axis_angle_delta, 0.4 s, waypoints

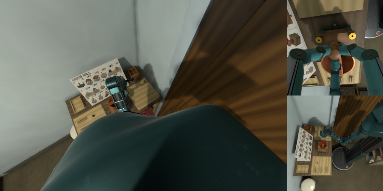R 463 -93 1034, 1 3 -100, -81 58 1, 19, tips 0 -18 151, 15 9 151, -15 9 151. Base. Camera 82 -34 1681, 38 -25 -89, -55 -84 0

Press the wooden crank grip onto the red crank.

position: 0.0 0.0 0.0; rotation: -0.89 0.02 -0.46 0.1; gripper: 2.3; thumb: 0.0 -0.2 -0.1; index: 0.2 0.2 0.0; middle: -0.2 0.2 0.0
base: 0.0 0.0 0.0
